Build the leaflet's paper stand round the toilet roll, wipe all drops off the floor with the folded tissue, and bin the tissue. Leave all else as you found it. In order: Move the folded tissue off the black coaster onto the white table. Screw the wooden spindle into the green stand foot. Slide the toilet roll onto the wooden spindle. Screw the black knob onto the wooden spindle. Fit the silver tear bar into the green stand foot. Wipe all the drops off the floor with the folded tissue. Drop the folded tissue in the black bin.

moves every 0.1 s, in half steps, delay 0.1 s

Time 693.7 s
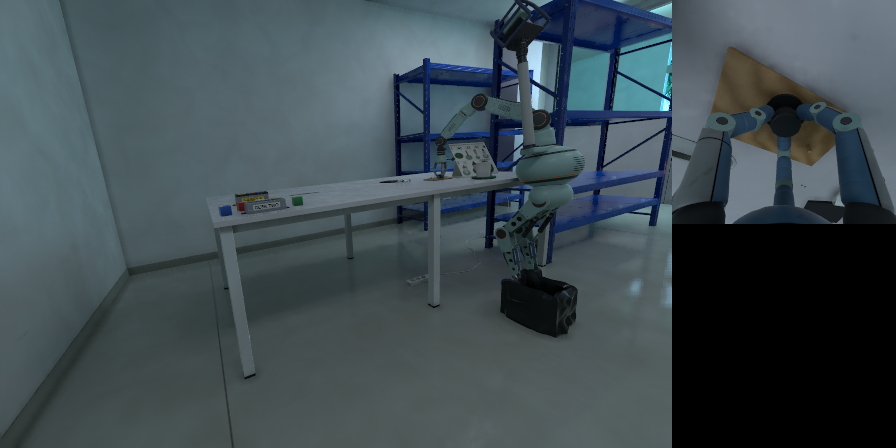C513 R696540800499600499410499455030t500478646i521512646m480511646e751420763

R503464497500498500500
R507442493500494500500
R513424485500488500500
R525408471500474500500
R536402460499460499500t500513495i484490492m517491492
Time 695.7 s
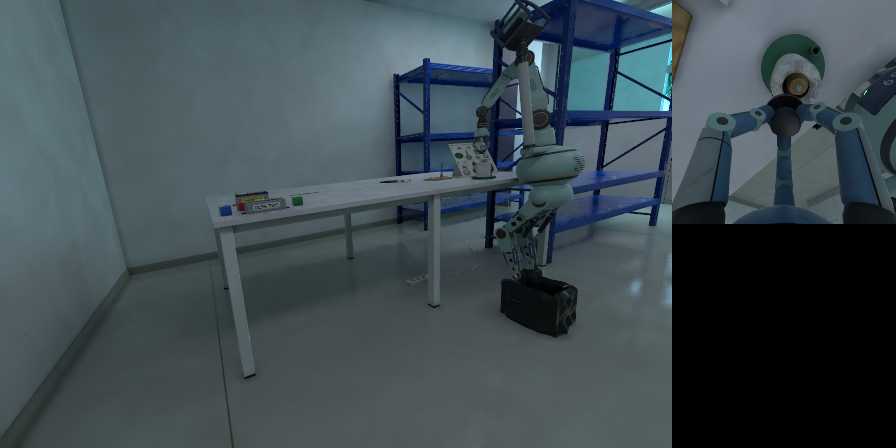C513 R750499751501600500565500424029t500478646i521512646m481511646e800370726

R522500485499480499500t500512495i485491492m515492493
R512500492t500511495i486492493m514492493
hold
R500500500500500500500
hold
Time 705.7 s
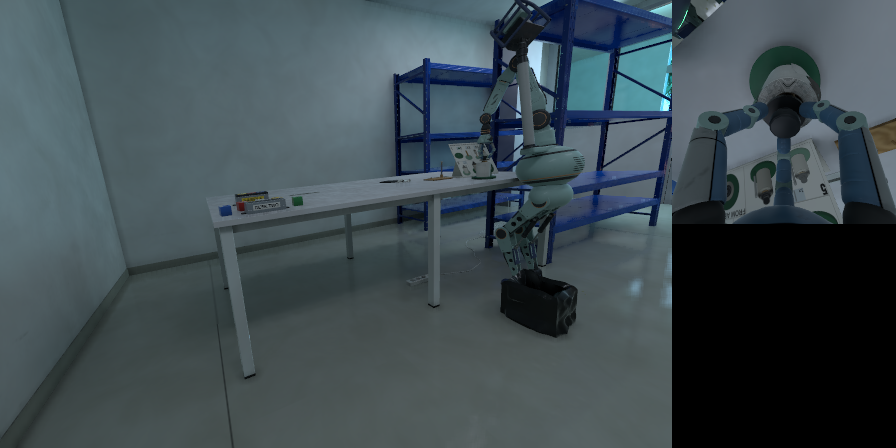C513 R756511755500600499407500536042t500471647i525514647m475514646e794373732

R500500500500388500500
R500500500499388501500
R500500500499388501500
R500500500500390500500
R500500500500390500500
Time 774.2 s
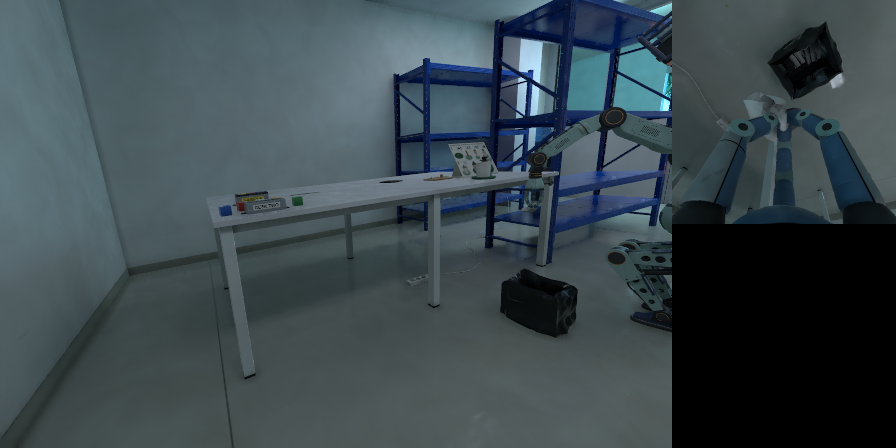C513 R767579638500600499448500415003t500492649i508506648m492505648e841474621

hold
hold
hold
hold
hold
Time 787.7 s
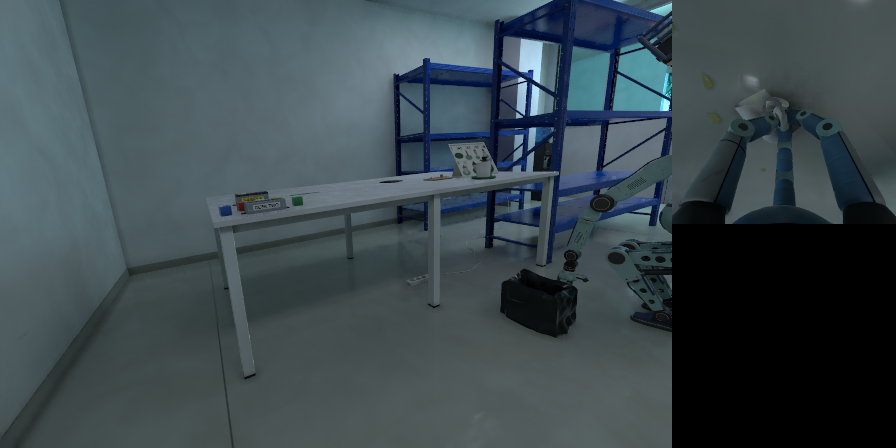C513 R846730666492599506401493486003t500492648i508506648m492506648e870585643

R500508500
R500510500
R500508500
R500508500
R500510500
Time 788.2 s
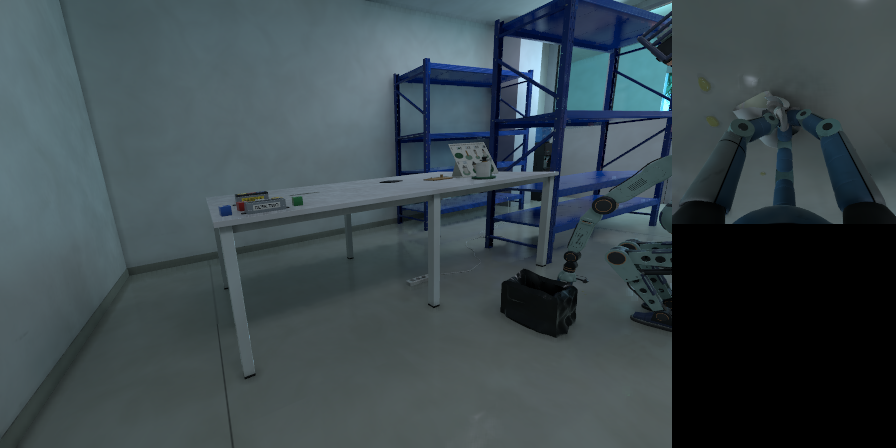C513 R846732666492600506401493486003t500492648i508506648m492506648e872588641

R500510500
R500500500t500509496i492494495m509494495
hold
Ri492494496
R500500500
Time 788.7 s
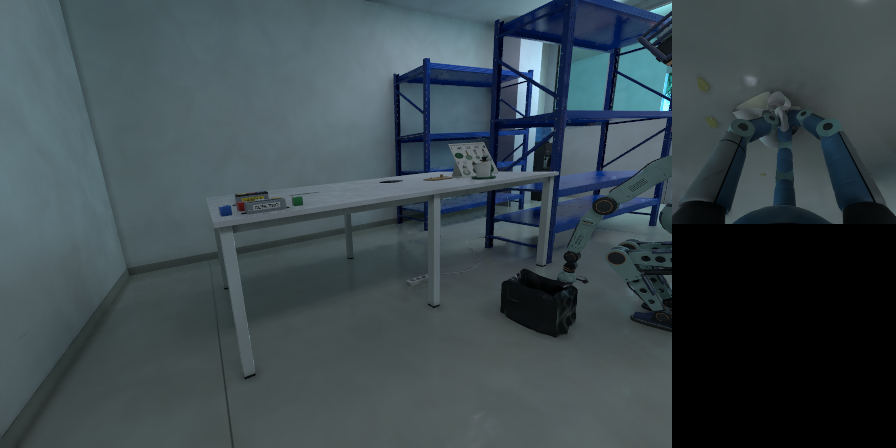C513 R846732666492599506401493486003t500492648i508506648m492506648e872588641

hold
hold
Rt500508496i493494496m508494496
hold
hold
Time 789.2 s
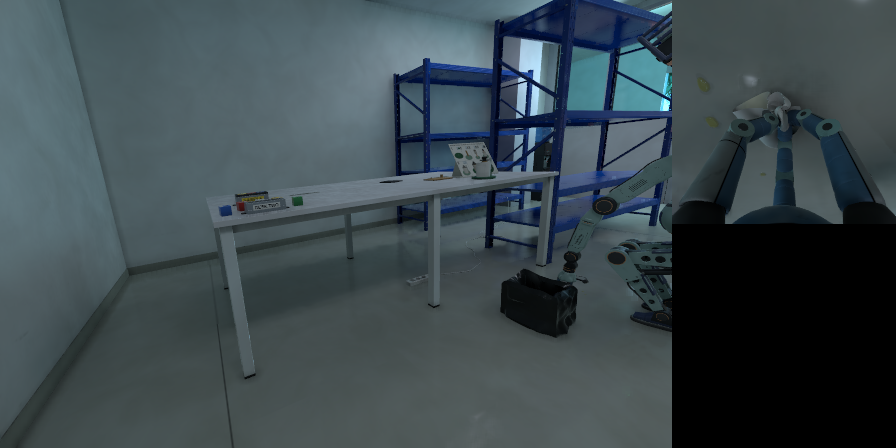C513 R846732666492599506401493486003t500492648i508506648m492506648e872588641

hold
R510500502501502499500
R524500505501504499500
R531502506499506499500
R535502505499506499500
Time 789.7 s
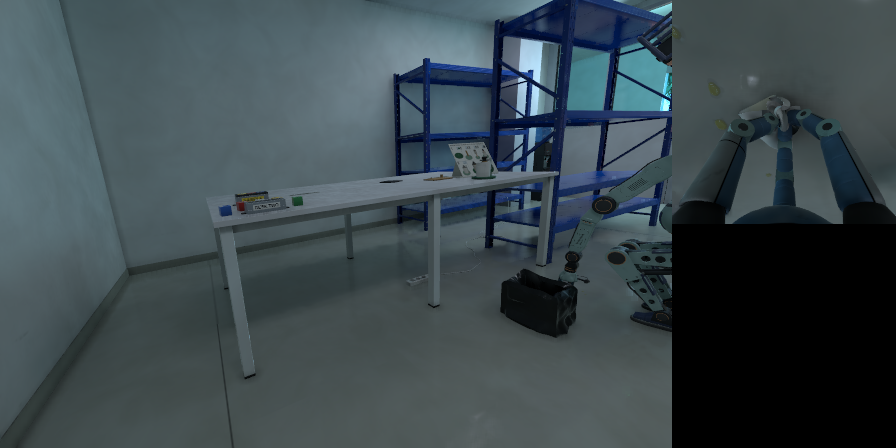C513 R850732667493600506401493489003t500492648i508506648m492506648e873587643

R538500505500506497500m508494495
R539500507499508496500
R537502507499508496500
R537500507497506497500
R537500507497506497500
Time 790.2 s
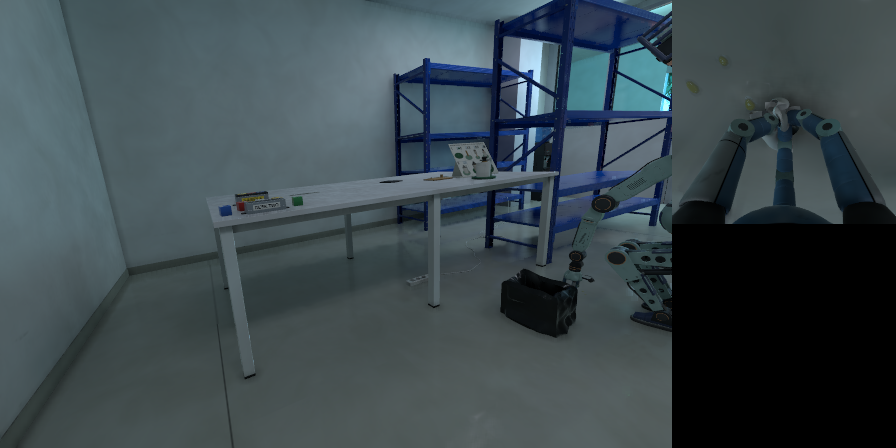C513 R860732669496600506400496495003t500492648i508506648m492506648e876585647

R538502505499506496500
R537500501499506496500
R535500497496506496500t500509496i492494495
R534500490493504496500t500508496i493495496
R532500481493504496500
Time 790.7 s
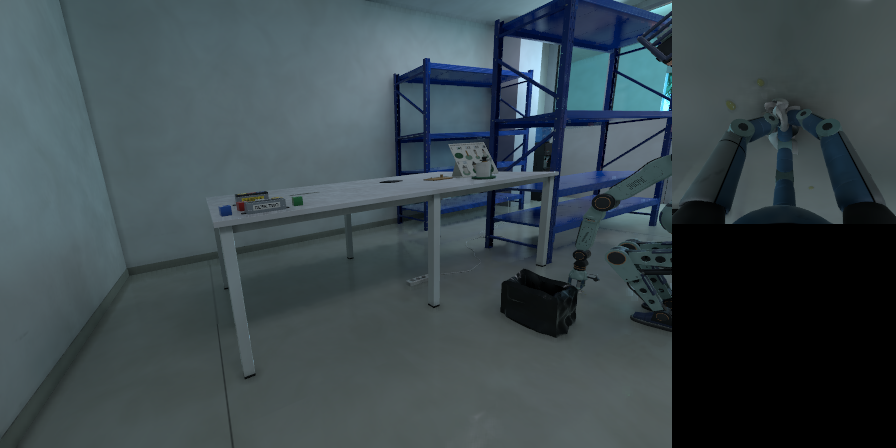C513 R870732669500600502400500500003t500492648i508506648m492506648e880584650

R529500475494504494500
R529500478494502494500
R529498489496504496500
R527498505499506499500
R524500519501506499500
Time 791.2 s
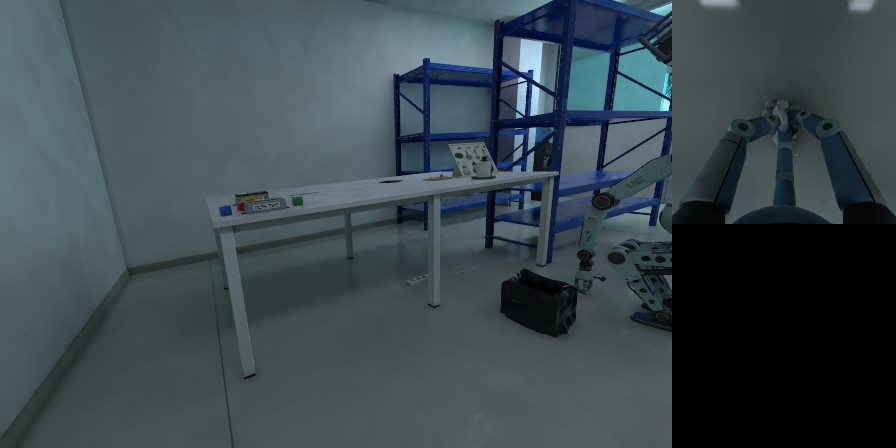C513 R878732665503600499400503504003t500492648i508506648m492506648e882583652

R519502529503506500500
R518502533504506502500
R516502534507506502500
R518502533507506502500
R516502534506506500500m507494496
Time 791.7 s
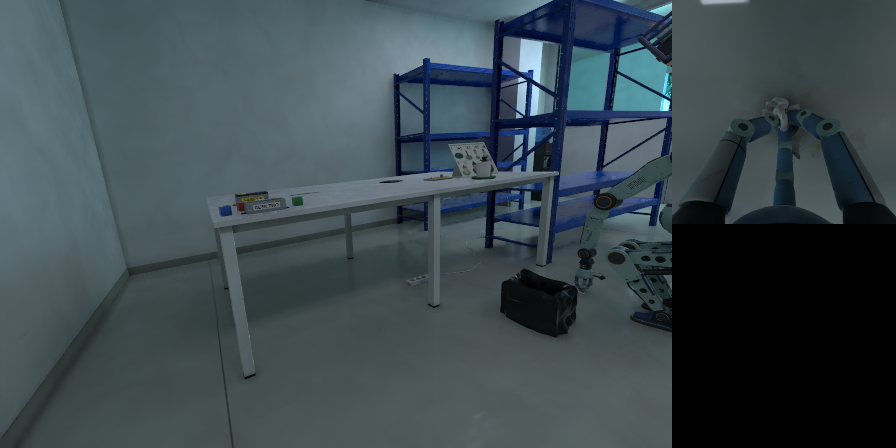C513 R882732674502600503401502510003t500492648i508506648m492506648e887584654

R515502530506504500500t500509496i492494495m508493495
R514500526506504500500i491493495m509493495
R509500519t500510495i490493494m510492494
Ri491493495m509493494
Rt500508496i493495496m507494496
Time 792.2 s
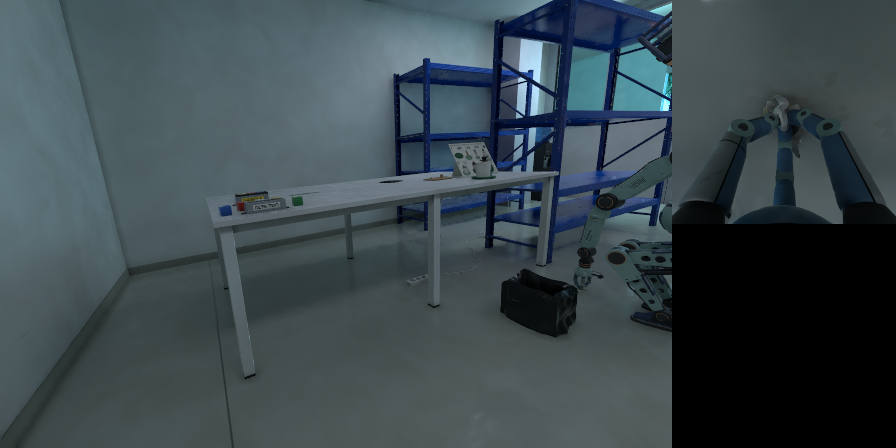C513 R885732679502600506401501513003t500492648i508506648m492506648e890585654

hold
hold
hold
R500502500
hold
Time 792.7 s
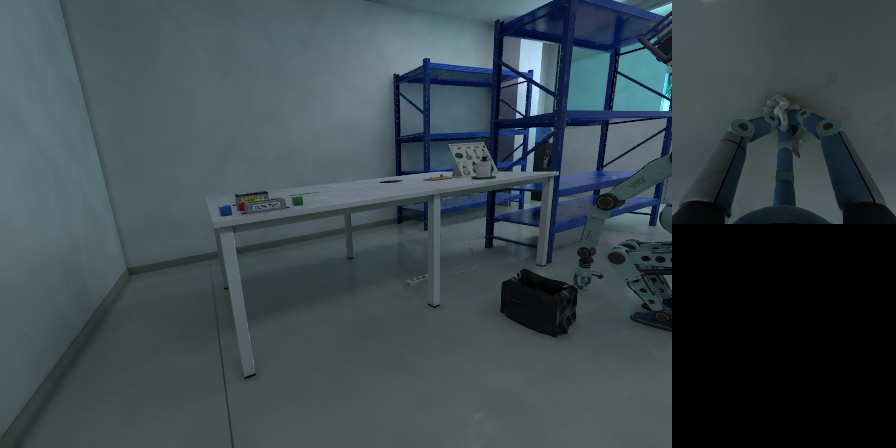C513 R885732679502600506401501513003t500492648i509506648m492506648e890585654

Rm508494495 B502500500
Rt500509496i492494496m509493495 B511501500
B521502501
R499502501500500500500t500508496i493494496m508494496 B526503501
Rt500509496i492494496m508494495 B518502501
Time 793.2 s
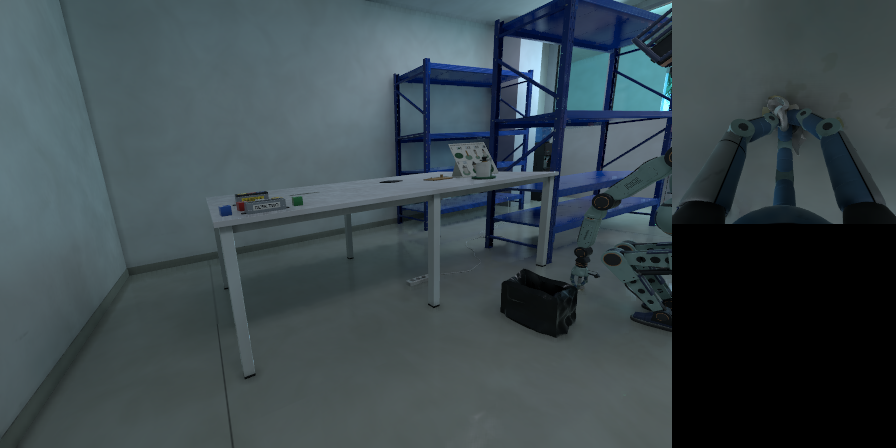C513 R880732685502600506401501513003t500492649i509506648m492506648e885585660

Rt500510495i491494495m509493494
Rt500509496i492495496m508494495
R501502499i491494495m509493495
Rt500508496i493495496m507494496
hold
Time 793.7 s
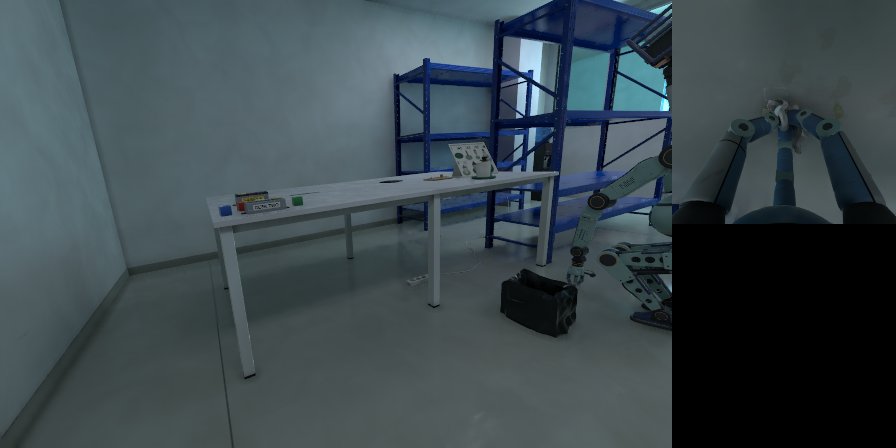C513 R879732686502600506401501513003t500492649i508506648m492506648e884585661

Rt500509496i492494496m508493495
Rt500508496i493495496m507494496
hold
Ri493494496m508494495
R500500500m507494496
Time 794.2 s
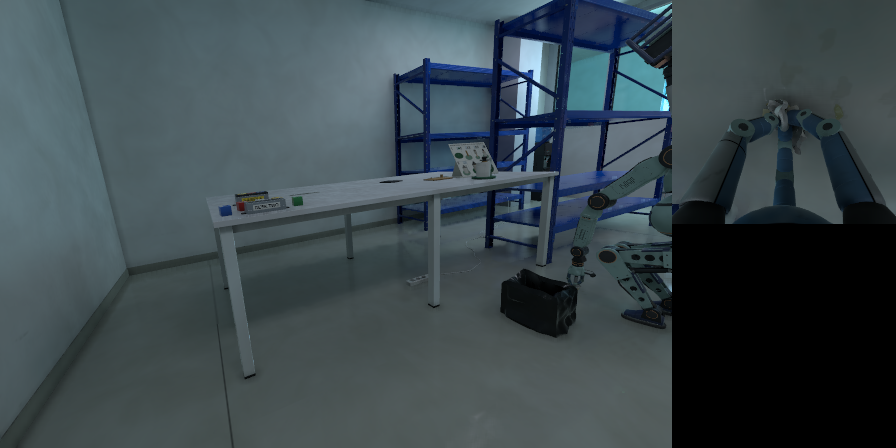C513 R879732686502600506401501513003t500492648i508506648m492506648e884585661

hold
hold
hold
R497500500
R486502497500498500500
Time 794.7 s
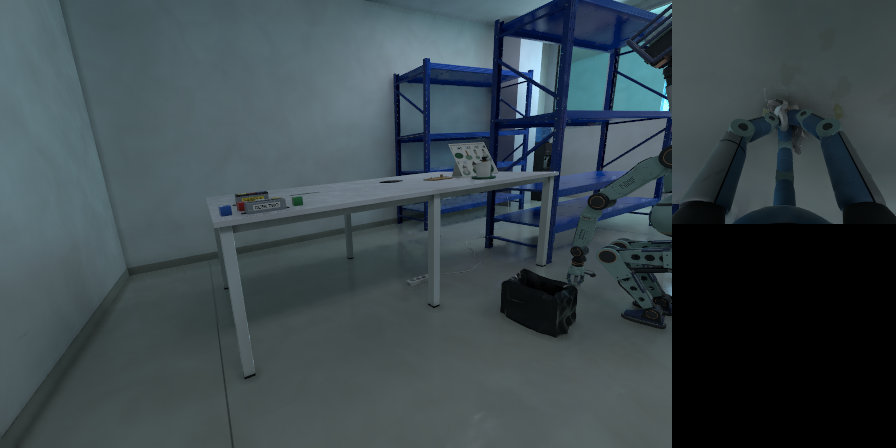C513 R879732686502600506401501513003t500492648i508506648m492506648e884585661

R472502494501494501500
R465500492500492503500i493495496
R462500492500492503500t500509496i492494496m508494495
R459502492501492504500t500508496i493495496m507494496
R459502492501492504500
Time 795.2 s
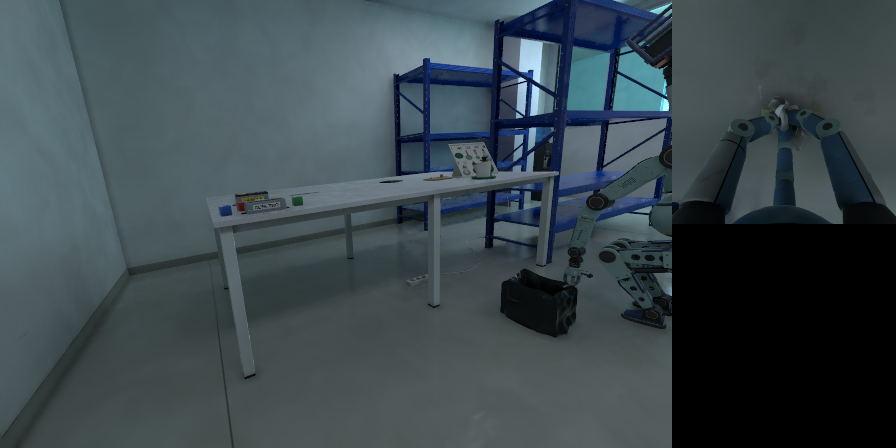C513 R870732684499600507400499506003t500492648i508506648m492506648e879585658

R461500491500492503500
R462502489500492503500
R464502485500492503500
R462502481500492503500
R465502478499494501500t500509496i492494496m508494495
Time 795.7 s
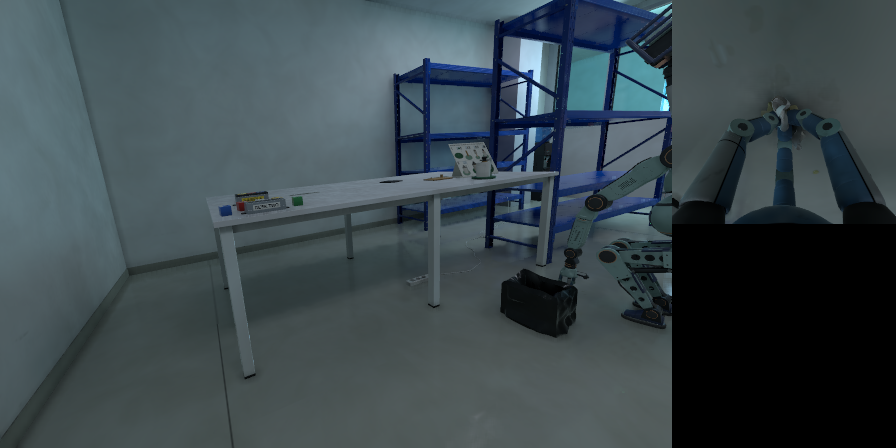C513 R860732680496600507400496499003t500492648i508506648m492506648e874586655

R468500475499494501500i493495496
R468500475499492501500i492494495m509494495
R467500474499492501500t500510495i491493494m510493494
R468500475499492501500t500508496i493495496m507494496
R468500475499492501500
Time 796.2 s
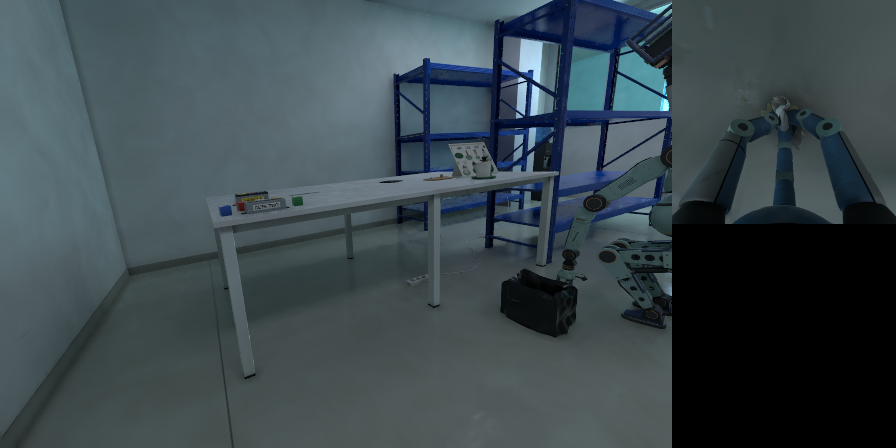C513 R851732674495600505400495492003t500492648i508506648m492506648e869585652

R468500475499492501500
R468500475499492501500
R472500480499494501500
R478500482499496501500
R488500490
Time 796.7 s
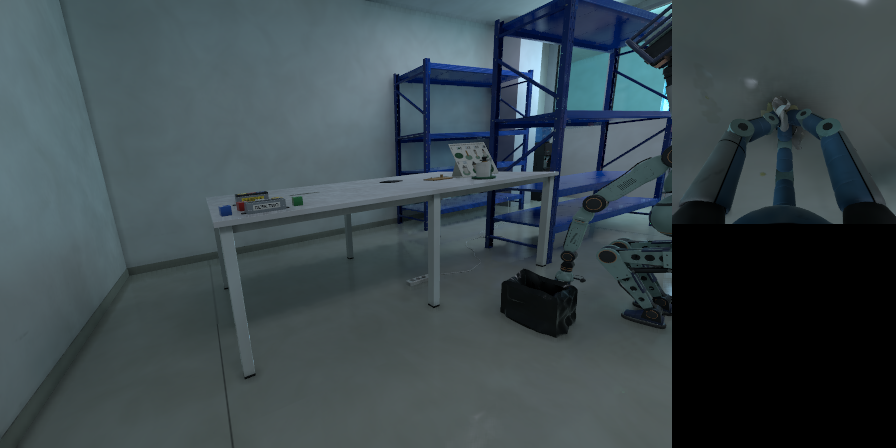C513 R844732668494600504401494486003t500492648i508506648m492506648e864585649

R496500496500498500500
hold
hold
hold
hold
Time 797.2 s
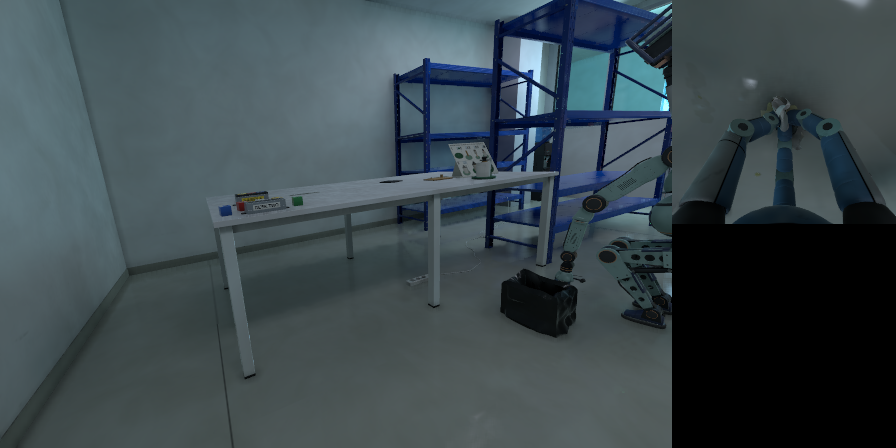C513 R843732667494600504401494485003t500492648i508506648m492506648e864585649

hold
hold
B504500503
B515500511
B530500521
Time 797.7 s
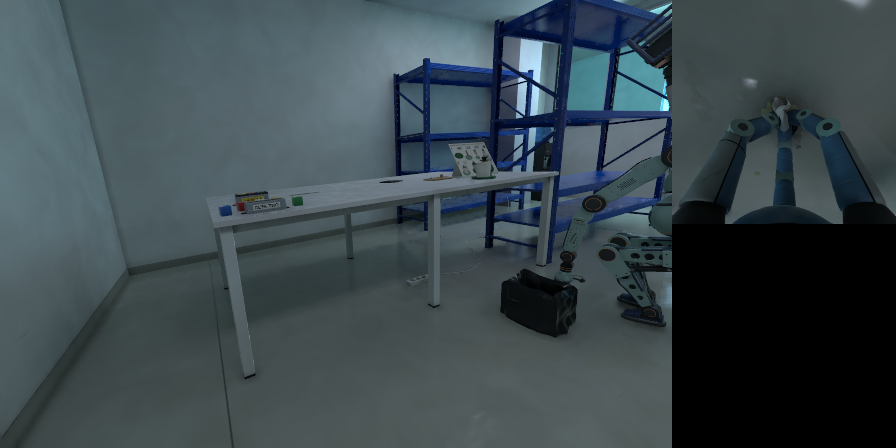C513 R841732668493600504402494484003t500492648i508506648m492506648e862585650

B544500530
R499502501t500509496m508494495 B554501537
Rt500508496m507495496 B559501541
B559501541
Rt500510496i492495496m508495496 B554501538
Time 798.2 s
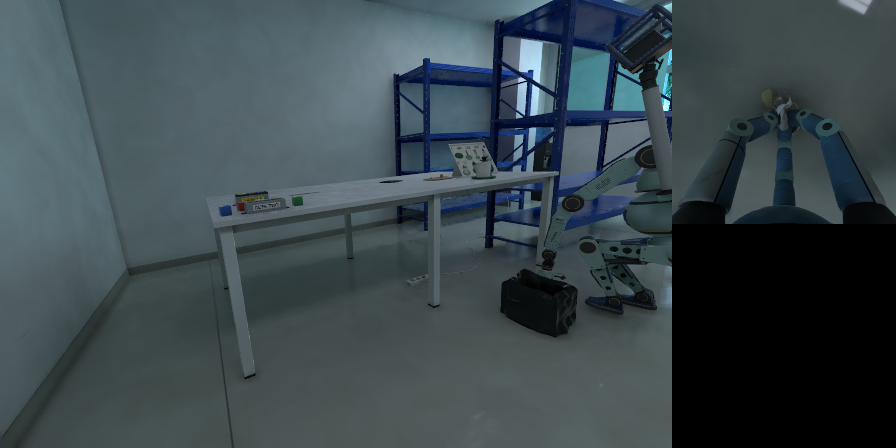C513 R817732682494600502405495471003t500491649i508506648m493505648e839585666

Rt500511495i491494495m509494495 B546501533
Rt500510496i493495496m508495496 B533501524
Rt500511495i492494495m509494495 B518500513
Ri490493494m511493494
Rt500512494i489492493m512492493
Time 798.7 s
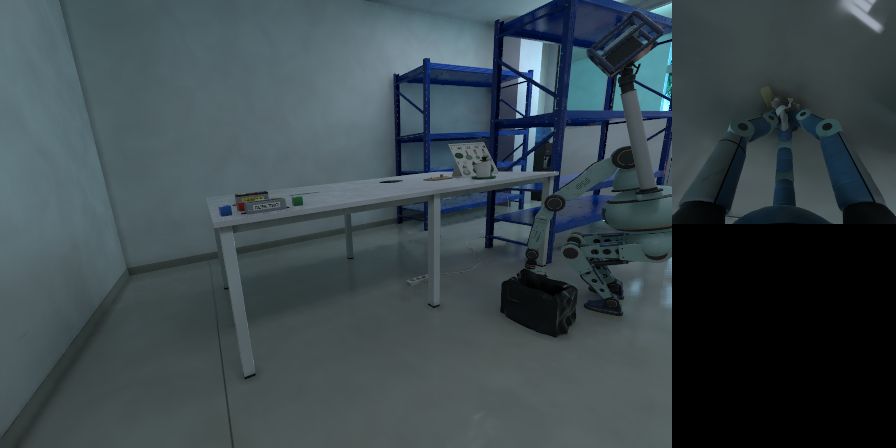C513 R801732688493600502407495464003t500492649i508506648m493506648e826585674

Ri490492494m511493493
Rt500509496i493494496m507494496
Ri494494496m507495496
Ri493494496m508494496
Ri494494496m507495496
